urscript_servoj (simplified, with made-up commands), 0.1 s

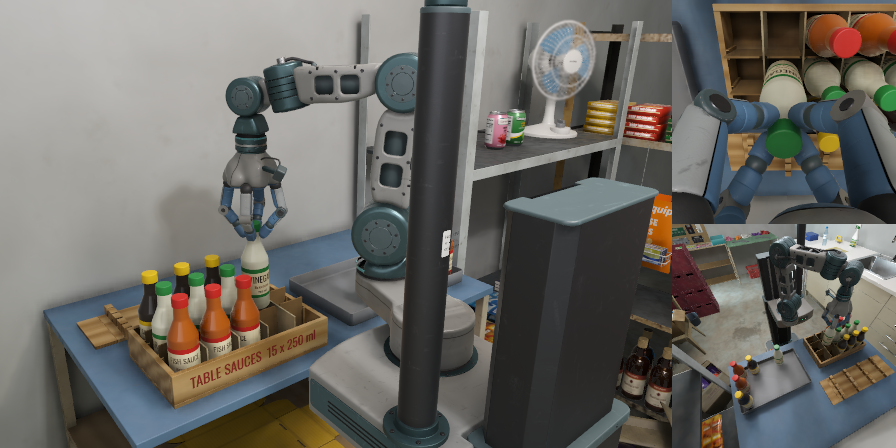R joints 15 -51 -13 117 -1 76 -9, 434 116 250, 0 1 -100, 70 72 1, 19, tips 0 -19 155, 19 0 156, 0 19 155, -19 0 155. Torso joints 589. Base. Camera -470 641 613, 73 -60 -32, -63 -78 1
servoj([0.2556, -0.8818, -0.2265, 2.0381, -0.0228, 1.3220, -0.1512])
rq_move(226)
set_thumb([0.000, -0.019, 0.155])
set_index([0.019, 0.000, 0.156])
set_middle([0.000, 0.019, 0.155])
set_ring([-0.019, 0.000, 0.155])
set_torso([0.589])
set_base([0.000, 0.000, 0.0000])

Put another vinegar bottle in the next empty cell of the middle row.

servoj([0.2606, -0.8900, -0.2091, 2.1091, -0.0171, 1.2316, -0.1549])
rq_move(249)
set_thumb([0.000, 0.007, 0.139])
set_index([-0.021, 0.000, 0.126])
set_middle([0.000, -0.021, 0.126])
set_ring([0.021, 0.000, 0.125])
